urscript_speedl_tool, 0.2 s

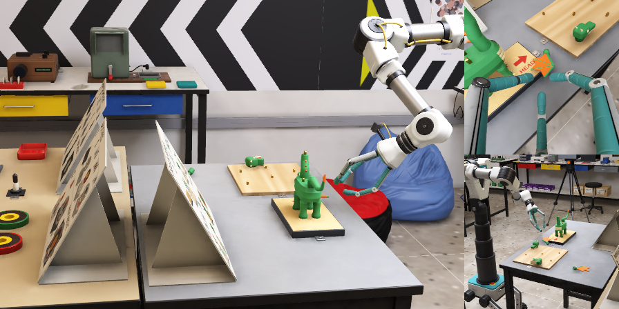R 330 633 1819, -70 66 28, 69 52 50, 32, tips 0 -23 200, 19 11 200, -19 11 199. Base. Camera 709, 1 29 96, 100 -3 0

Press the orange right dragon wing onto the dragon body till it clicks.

speedl(in_tool([0.000, 0.000, 0.000, 0.00, 0.00, 0.00]), a=5)
rq_move(208)
set_thumb([0.000, 0.000, 0.000])
set_index([0.000, 0.000, 0.000])
set_middle([0.000, 0.000, 0.000])
set_base([0.000, 0.000, 0.00])
